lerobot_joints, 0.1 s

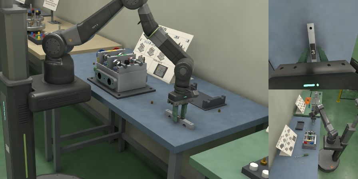R joints 52 62 68 0 50 40, 383 -515 20, 0 0 -100, -100 2 0, 36. Torso joints 545. Base. Camera -646 -1530 695, 57 74 -36, 81 -59 5
{"j1.pos": 51.6, "j2.pos": 61.9, "j3.pos": 67.5, "j4.pos": -0.2, "j5.pos": 50.5, "j6.pos": 39.7, "grip.pos": 32, "t1.pos": 545.0, "forward.pos": 0.0, "left.pos": 0.0, "turn_left.pos": 0.0}

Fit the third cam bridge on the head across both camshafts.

{"j1.pos": 51.6, "j2.pos": 61.9, "j3.pos": 67.5, "j4.pos": -0.2, "j5.pos": 50.5, "j6.pos": 39.7, "grip.pos": 0, "t1.pos": 545.0, "forward.pos": 0.1, "left.pos": 0.2, "turn_left.pos": 0.0}
